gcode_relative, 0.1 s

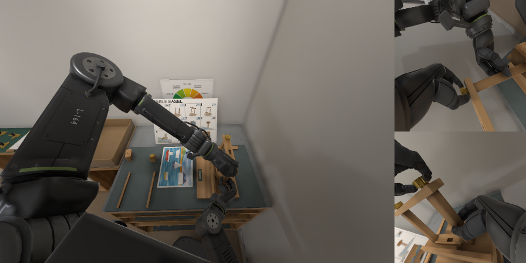R 406 -23 154, 91 33 -24, 28 -94 -20, 15, tips 12 26 104, 17 53 106, 4 53 106, -10 53 102, -23 48 92. L 411 -36 260, 54 -54 -64, 75 65 8, 9, tips 15 -25 103, 13 -56 104, 5 -37 53, -9 -36 47, -18 -35 43. Base. Head 17 46. Camera 129 24 723, 66 20 -72, 29 -96 0

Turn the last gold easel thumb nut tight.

T1 G91 G1 X0.0 Y0.0 Z0.0 A0.0 B0.0 C0.0 S0.1
T2 G91 G1 X0.0 Y0.0 Z0.0 A0.0 B0.0 C0.0 S10.1
T2 M100 (thumb) 0.1 1.3 -0.4
T2 M100 (index) 0.2 -1.4 0.0
